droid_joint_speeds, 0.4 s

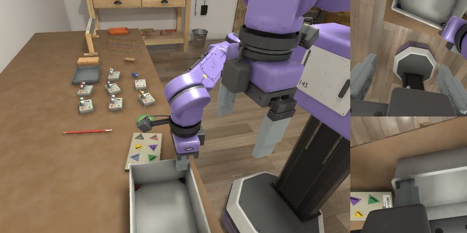R joints 95 -11 86 33 61 111 18, 611 50 88, 1 0 -100, 18 98 0, 0. L joints 147 11 32 67 9 -107 57, 562 168 300, 0 0 -100, 0 -100 0, 94. Torso joints 649. Camera 763 374 520, -29 -74 -61, -94 35 2

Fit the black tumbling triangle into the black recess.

[-0.19, 0.01, -0.01, 0.02, -0.02, -0.20, 0.11, 1.00, 0.00, 0.00, 0.00, 0.00, 0.00, 0.00, 0.00, 0.00, 0.000]
